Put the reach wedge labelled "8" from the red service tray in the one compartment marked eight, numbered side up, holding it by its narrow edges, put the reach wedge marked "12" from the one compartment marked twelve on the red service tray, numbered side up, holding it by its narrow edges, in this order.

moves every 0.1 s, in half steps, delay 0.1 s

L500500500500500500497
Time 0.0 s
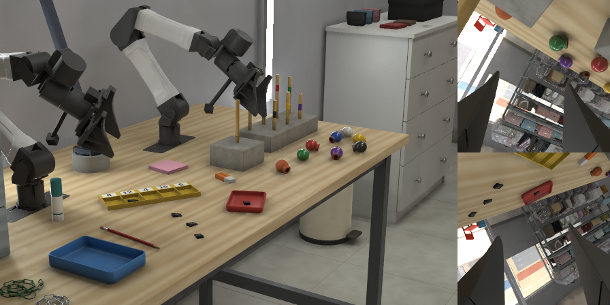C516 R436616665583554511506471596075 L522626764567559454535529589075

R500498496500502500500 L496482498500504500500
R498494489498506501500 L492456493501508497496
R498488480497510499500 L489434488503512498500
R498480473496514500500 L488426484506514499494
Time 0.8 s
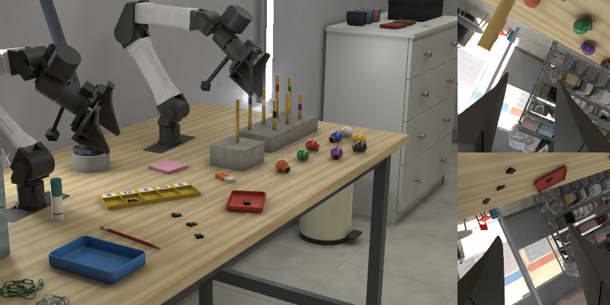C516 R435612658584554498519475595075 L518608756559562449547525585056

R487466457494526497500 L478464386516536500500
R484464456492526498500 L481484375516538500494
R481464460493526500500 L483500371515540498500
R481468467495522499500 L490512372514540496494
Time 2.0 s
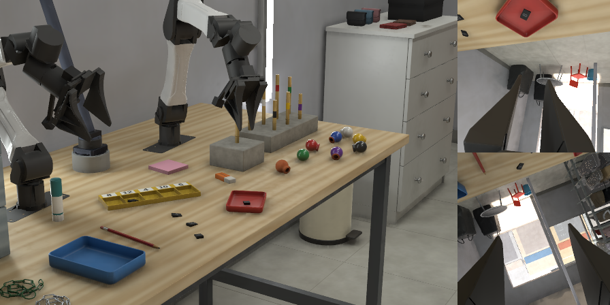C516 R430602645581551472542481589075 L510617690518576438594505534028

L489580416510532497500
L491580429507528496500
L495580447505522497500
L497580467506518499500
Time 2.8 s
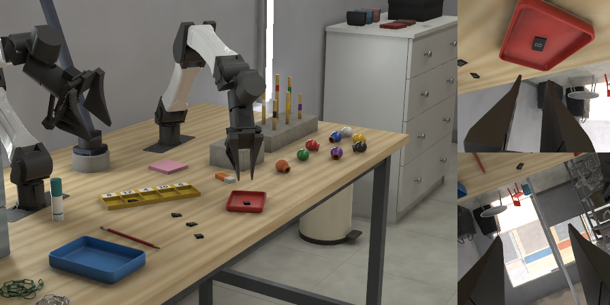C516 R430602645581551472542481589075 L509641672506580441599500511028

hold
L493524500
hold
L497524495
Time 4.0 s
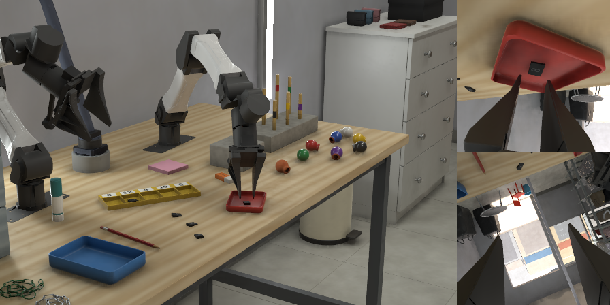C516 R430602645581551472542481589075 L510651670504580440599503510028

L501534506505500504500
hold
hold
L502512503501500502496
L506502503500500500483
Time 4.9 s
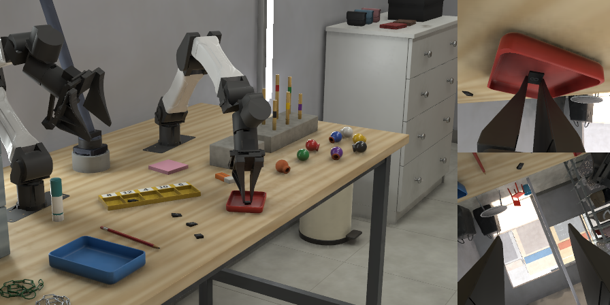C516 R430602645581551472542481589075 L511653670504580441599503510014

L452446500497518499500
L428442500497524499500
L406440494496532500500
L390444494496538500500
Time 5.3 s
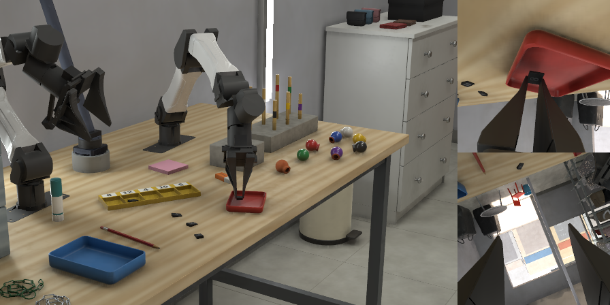C516 R430602645581551472542481589075 L504649670498581442600504501014

L377458499497542499500
L367472505500544500500
L359484508501544502500
L356490507501546502500
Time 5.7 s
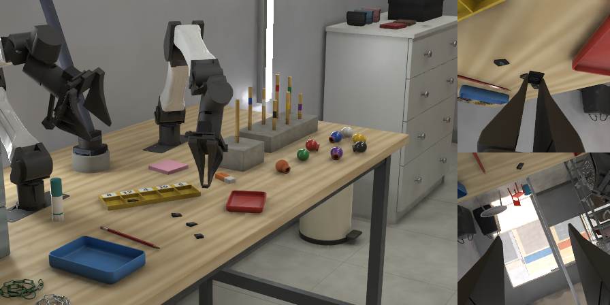C516 R430602645581551472542481589075 L483642668484580442597503477014

L359500508501546502500
L365506506498546501500
R498496501 L370508506498544501500
L378512506501540502500
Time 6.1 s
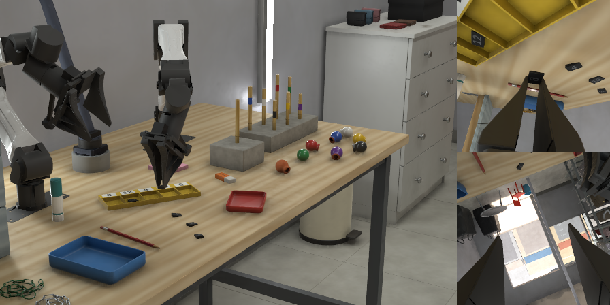C516 R430602645581551472542481589075 L457642668468580449587503450014

L390520506501536502500
L405530504501532502500
L430538503501524502500
L452540500501516502500
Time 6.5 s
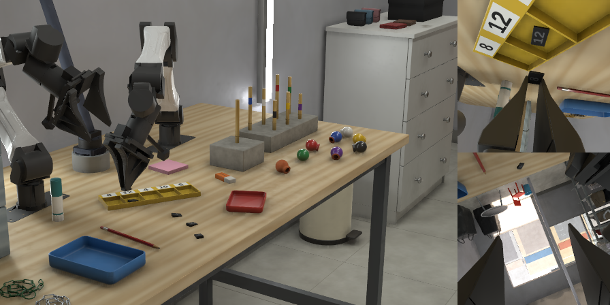C516 R430602645581551472542481589075 L437644670456579457573503432014

L471530498500510500500
hold
hold
hold
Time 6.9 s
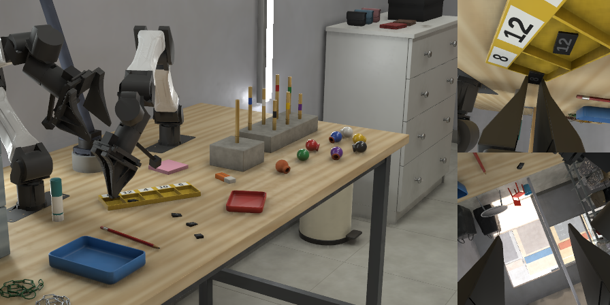C516 R430602645581551472542481589075 L431648670454579460569504427014

L496524500
L496534500502500499500
L498540501
L501540502
L499536503503500498500
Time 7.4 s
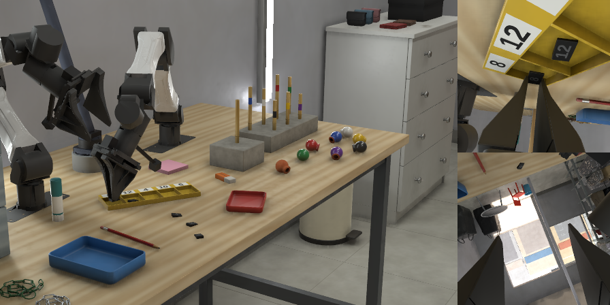C516 R430602645581551472542481589075 L431650669454579460569503428014

L499530503
L501524502
hold
hold
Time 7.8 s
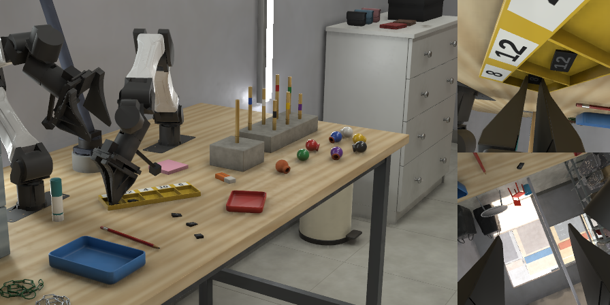C516 R430602645581551472542481589075 L431652669454579459569503428014

L500512504502500499510
L499502503500500500514
L498500504
L497498502500500500497
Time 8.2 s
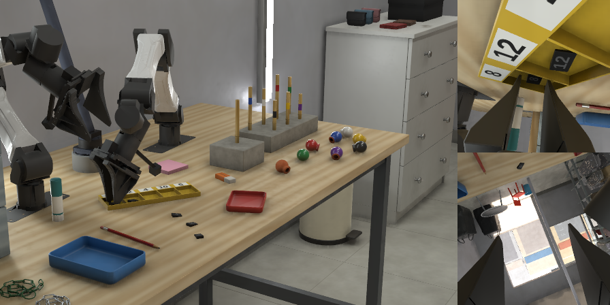C516 R430602645581551472542481589075 L431652669454579459569503428028

L501484502
L505468501499496498500
L512452505499494498500
L524438505497490499500
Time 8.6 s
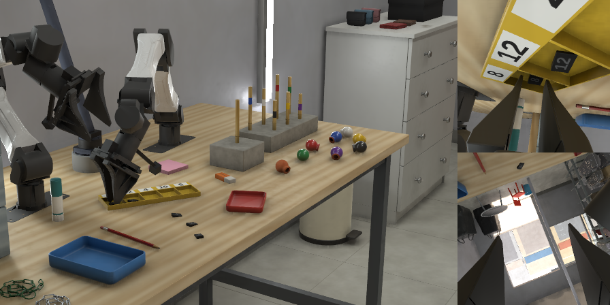C516 R430602645581551472542481589075 L432652670455580460570504429025

L534438511497488499500
L545448518497486499500
L549468520496486498500
L545488522499488498500
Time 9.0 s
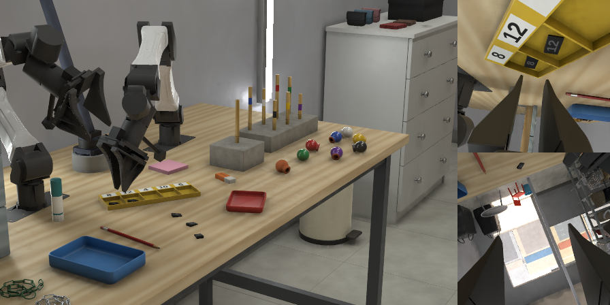C516 R430602645581551472542481589075 L438644672458580457574503433025

L534504515499490498500
L524510509499492498500
L515506505
L510494501497496499500
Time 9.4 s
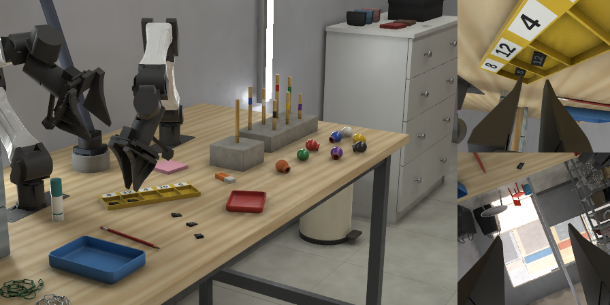C516 R430602645581551472542481589075 L443647675460581456577503436025

hold
L507486496
L507490496
L500504493497498499500
L495522491500498500500
L493536492502498499500
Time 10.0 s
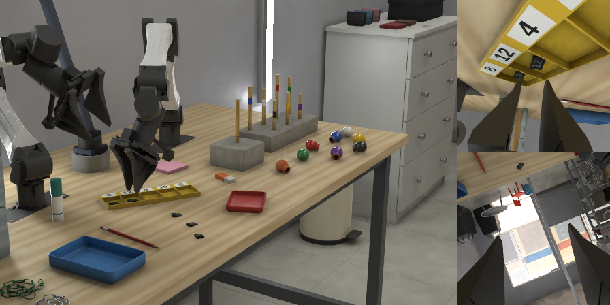C516 R430602645581551472542481589075 L443647675460581456577503436025

L496548498506498499500
L497548502
L497540506
L496528505
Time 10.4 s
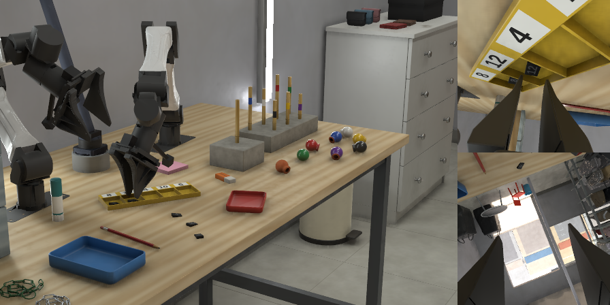C516 R430602645581551472542481589075 L442651674461581456577503437025

hold
hold
hold
L497508502502500499496
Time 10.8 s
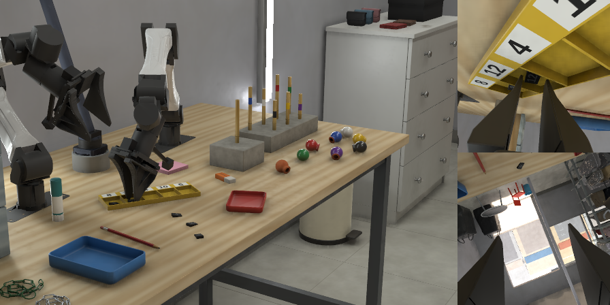C516 R430602645581551472542481589075 L442652674461581457577503437025

L498500501500500500486
L498500501
L500496500
L511478498500496500500
L525458495497492499496
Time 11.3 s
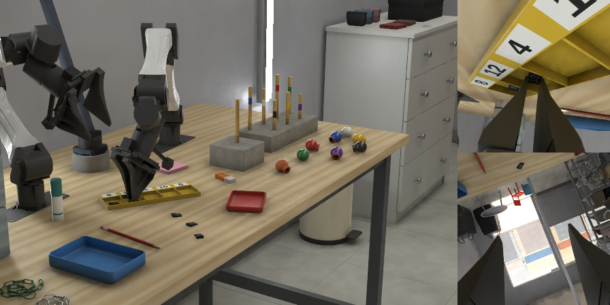C516 R430602645581551472542481589075 L443652674461581456577503437014

L549442493497488499500
L574436487495486499500
L598446485496482500500
L612462486498478501500
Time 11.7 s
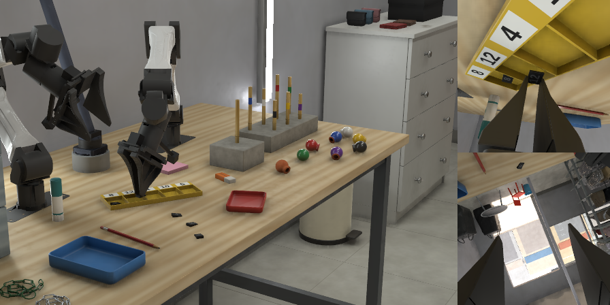C516 R430602645582551472542481589075 L450648674463582456581504441014

L625468488498476501500
L632478488498476501500
L637494493503476501500
L633512499505474501500
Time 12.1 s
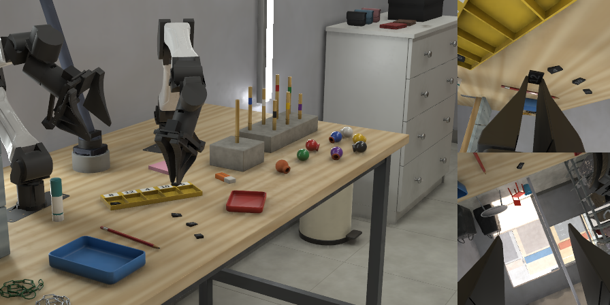C516 R430602645582551472542481589075 L472641671471581449589503454014

L631524503505474501500
L626530506504476502500
L618532504503478501500
L600532502502480499500
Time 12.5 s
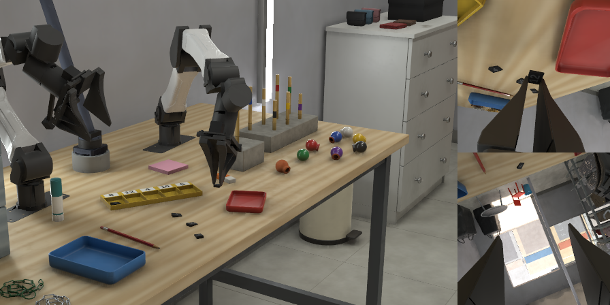C516 R430602645581551472542481589075 L496643671480582446595504470014

L573532499502484499500
L552532498500488500500
L530526496
hold
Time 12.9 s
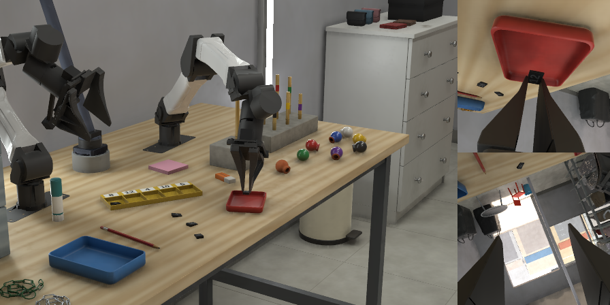C516 R430602645582551472542481589075 L510648671486582445598504480014

hold
hold
L495506491497500499500
L487504489
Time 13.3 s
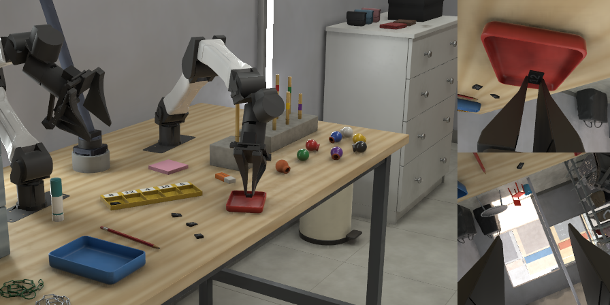C516 R430602645581551472542481589075 L511649671486582444598504480014

L486510492497500499500
L484514496498502501500
L485514495
L490506494
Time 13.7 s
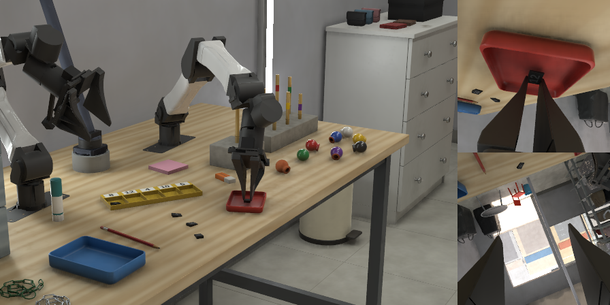C516 R430602645581551472542481589075 L510652670485582444598504480014

L493498492496502500500
hold
hold
hold
L496498498500500500510
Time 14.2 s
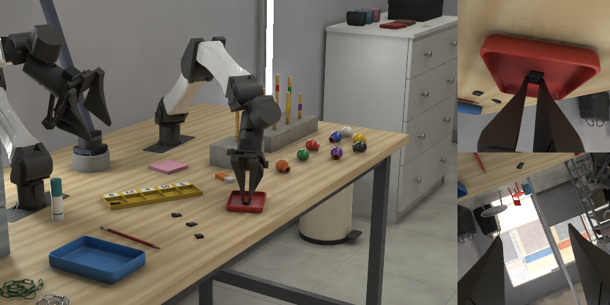C516 R430602645582551472542481589075 L509653669485581443598503479014

L496498498500500500514
hold
L497492499
L498464501499494498500
L499434505499486498500
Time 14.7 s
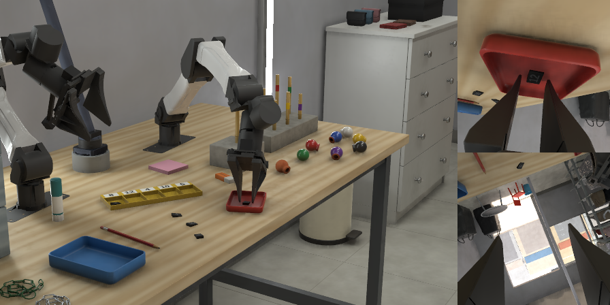C516 R430602645582551472542481589075 L509653669485581443598503479028

L505408516498478497500
L510392525495472496500
L513386530494470494500
L511394535494468494500
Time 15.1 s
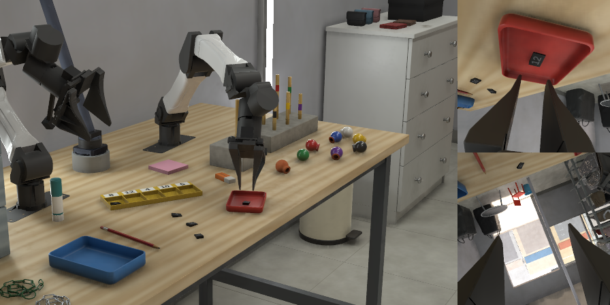C516 R430602645582551472542481589075 L510643672492582443600503491028

L511418535498472497500
L508446534502478499500
L506474527503486501500
hold
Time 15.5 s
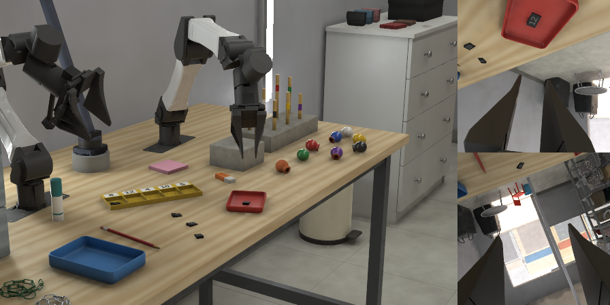C516 R430602645582551472542481589075 L512627677504580440600500507028

L503486512
hold
hold
hold
